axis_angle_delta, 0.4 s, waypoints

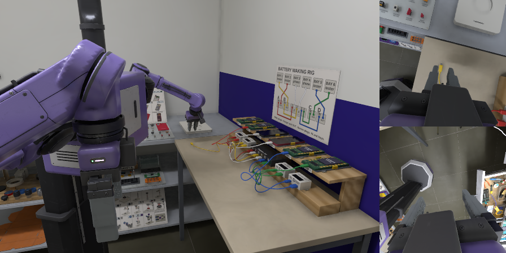R 279 -360 314, 0 0 -100, 42 -91 0, 94. L 175 710 107, -22 39 -89, 87 50 0, 25. Base. Camera 479 -656 556, -22 93 -30, 97 22 -1

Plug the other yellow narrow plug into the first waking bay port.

right position: 0.0 0.0 0.0
left position: 0.0 -0.3 -9.0; rotation: 0.00 -0.05 -1.00 1.1
base: 0.0 0.0 0.0
